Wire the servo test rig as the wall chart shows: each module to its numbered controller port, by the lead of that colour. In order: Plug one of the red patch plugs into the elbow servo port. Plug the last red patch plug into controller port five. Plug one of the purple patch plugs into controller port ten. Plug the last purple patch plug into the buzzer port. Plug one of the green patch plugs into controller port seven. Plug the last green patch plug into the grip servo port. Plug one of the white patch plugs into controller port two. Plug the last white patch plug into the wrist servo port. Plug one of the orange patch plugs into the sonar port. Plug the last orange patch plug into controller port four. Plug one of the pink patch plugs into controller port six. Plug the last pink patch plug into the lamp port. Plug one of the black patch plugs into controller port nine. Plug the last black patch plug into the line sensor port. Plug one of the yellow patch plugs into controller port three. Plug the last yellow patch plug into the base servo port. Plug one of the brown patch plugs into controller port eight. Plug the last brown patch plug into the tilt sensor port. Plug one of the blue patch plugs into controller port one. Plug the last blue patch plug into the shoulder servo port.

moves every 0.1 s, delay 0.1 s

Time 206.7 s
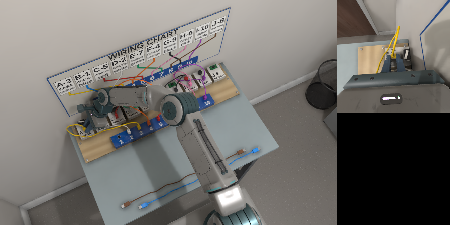C565 R414829390447581477456496590014e511733367

R500498500500500500510
R500498500500500500508
R501499500
hold
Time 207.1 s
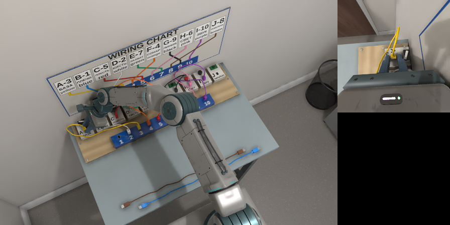C565 R414828390447581477456496590022e511733367

R501496500
R501489498
R501480494
R502472487
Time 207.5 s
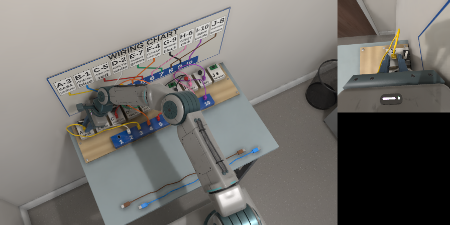C565 R415824389447581477456496590022e512729366

R507468477
R512468466
R518471459
R522476457
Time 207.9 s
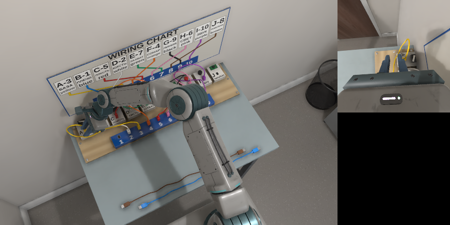C565 R419810375446581478456496590022e518712363

R524481461
R522485466
R522479476500500497500
R525465489501500491500
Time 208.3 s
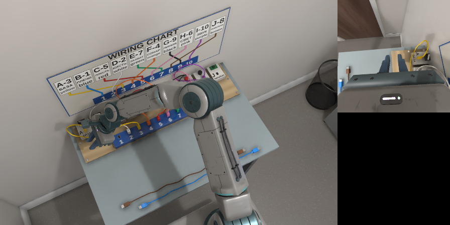C565 R429802361448582478456496590022e525697357

R537462499502499485500
R553476502502499482500
R564493504502499480500
R569502504502499480500
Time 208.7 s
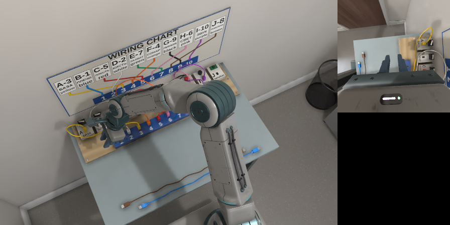C565 R450792361469593480456504590022e529680343

R569505503503498480500
R570505504504498480500
R570505504504497481500
R570505504505497481500
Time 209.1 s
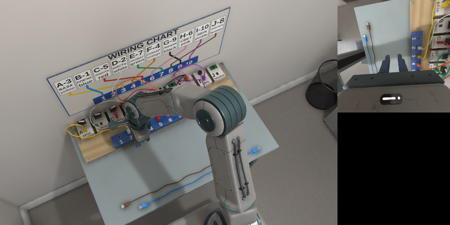C565 R479794362496599485456512589022e532673335

R570505505506497481500
R569504505507497481500
R569504505507497482500
R569505506508497483500
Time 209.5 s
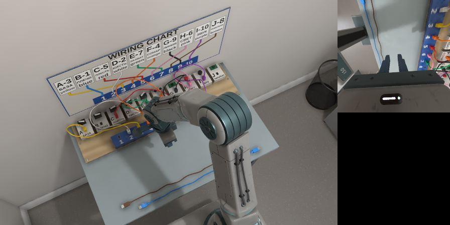C565 R509796364522597495456515588022e533669328

R568507506509497483500
R567510506510497483500
R566513505511497484500
R565517505511497484500
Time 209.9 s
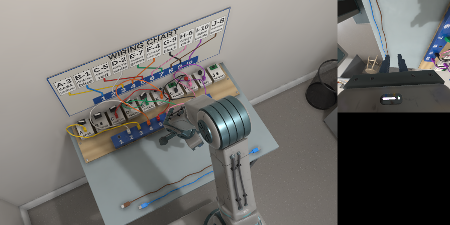C565 R537801366544589509456513589022e530669327

R563521506512498484500
R561524507513498484500
R558527506513498485500e465542537
R555531505513498485500e474555548
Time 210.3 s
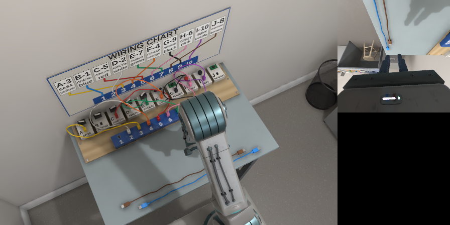C565 R564811368562575525456507589022e518681338

R546534505513499486500
R531535506512499488500
R517532504509499492500
R507526502505499496500
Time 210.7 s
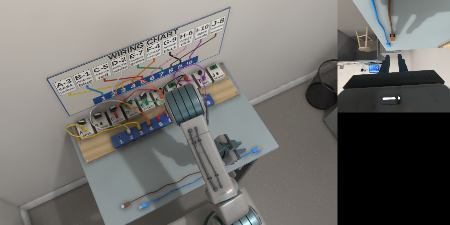C565 R578825369573559535456501590022e511706357

R502517501
hold
hold
hold
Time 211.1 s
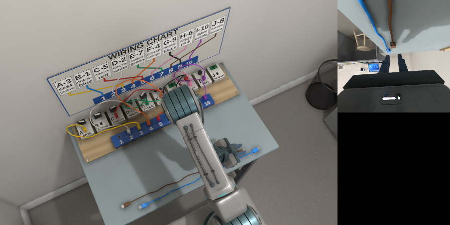C565 R578830369573558537455500589022e511712359

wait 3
R500510501
R499519501500501499500
R499520501
R499515500500501500500
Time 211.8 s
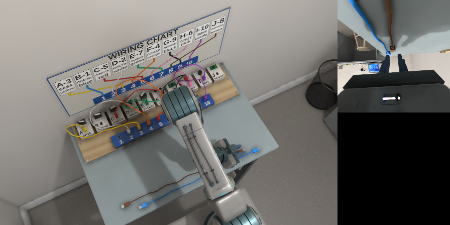C565 R578835369574557536456500590022e509719362

R500508499
R500503500
hold
hold
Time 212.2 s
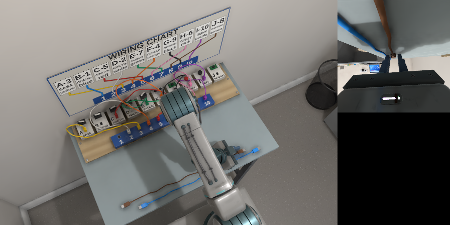C565 R578838369574557536457500590022e509721363

R501500500500500500478
hold
R500500500
hold
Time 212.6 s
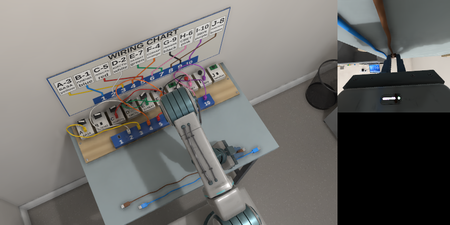C565 R578838369574557536457500590014e509721363

hold
hold
R500489500
R500477500499501501500
R498467500496504504500
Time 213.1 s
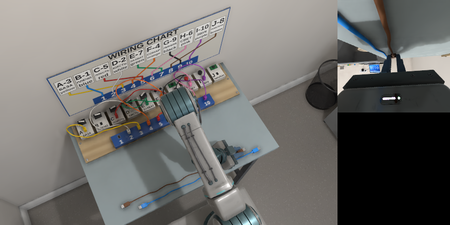C565 R578835369574557536457500590014e510715361

R496461500492508508500
R494456502490510510500
R491455505490511512500
R488454509491511513500e547439461
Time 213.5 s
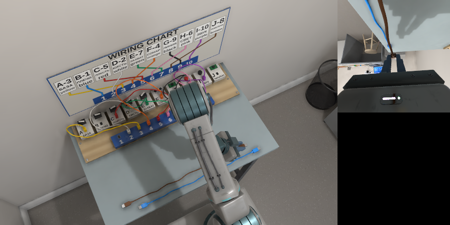C565 R576817370570569520467506594014e520687347

R486453512491511514500
R485452513491511514500
R483451514492510515500
R480452516493509515500
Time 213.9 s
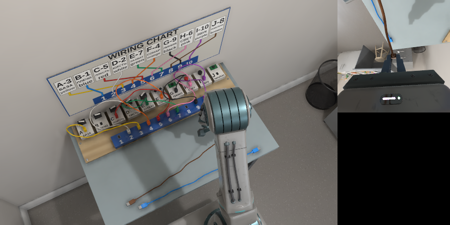C565 R570797375556583501480512597014e541669331

R478453519494509516500
R473459525494508516500
R468465531495506516500
R464475536496505516500
